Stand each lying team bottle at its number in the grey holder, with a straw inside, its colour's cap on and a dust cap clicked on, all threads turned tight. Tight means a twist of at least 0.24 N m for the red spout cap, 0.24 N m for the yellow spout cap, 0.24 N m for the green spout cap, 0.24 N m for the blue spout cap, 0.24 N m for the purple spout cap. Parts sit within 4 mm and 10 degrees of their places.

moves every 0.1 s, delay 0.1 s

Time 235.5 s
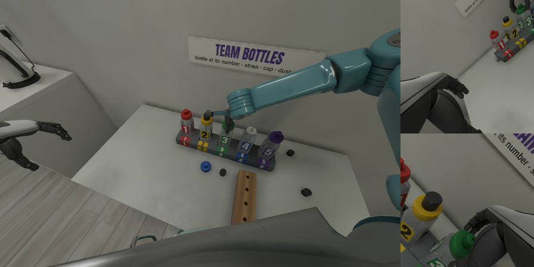C551 R528610348501600500514500599064t515507624i521586625m504586625e586529311 L390584298500600501474501403085t515503624i521403625m504403625e364542206

R501500500500448500500
R501500500499451500500
R500499501499458501500e516500488
R500499501500465501500e510506493
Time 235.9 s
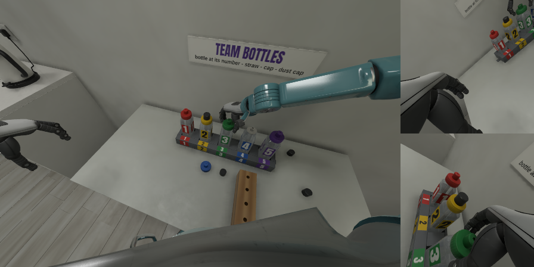C551 R528610347501600500437501578063t515508624i521586625m504586625e602530301 L390584298500600501474501403085t515503624i521403625m504403625e364542206

R501500501501473501500e506508496
R501500502501478501500e505508497
R500500501500479500500
R500500500500479499500
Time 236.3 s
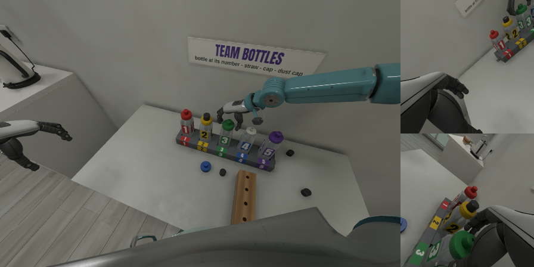C551 R528610348500600500414500550063t515508624i521586625m504586625e604534300 L390585298500600500474501403085t515503624i521403625m504403625e364542206

R500500500500474499500
R501501500500468499500
R500500499500460500500
R500500499500454500500
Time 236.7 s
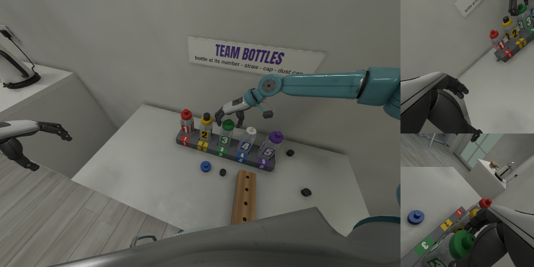C551 R528611348502600501401501515063t515508624i521586625m504586625e603538302 L390585298500600501474501403085t515503624i521403625m504403625e364542206

R499500500500456501500
R500500500500462500500e472507517
R500500499500476500500
R500500500500490500500
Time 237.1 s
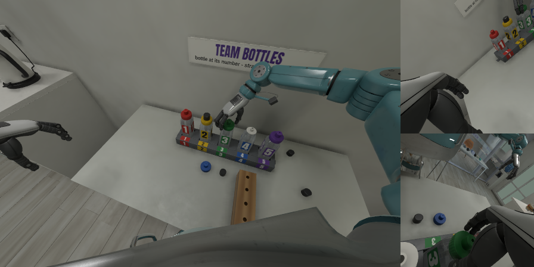C551 R528610347500600500411500454063t515508624i521586625m504586625e591544309 L390584298500600500474501403085t515503624i521403625m504403625e364542206

hold
hold
R501500500500501499500t500502500i500498500m500498500
R501500500500502499500t500505500i500495500m500495500
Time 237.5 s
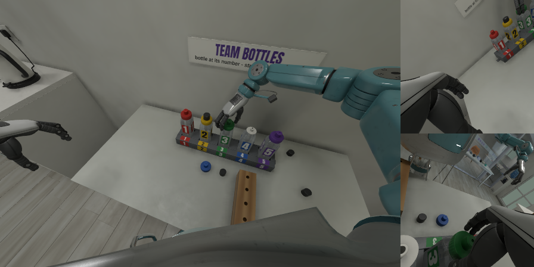C551 R528610347500600500412500453062t515508624i521585625m504586625e591544309 L390584298500600501474501403085t515503624i521403625m504403625e364542206

Ri500494500
Rt500505500i500495500m500495500
Rt500504500i500495500m500495500
Rt500504500i500495500m500495500
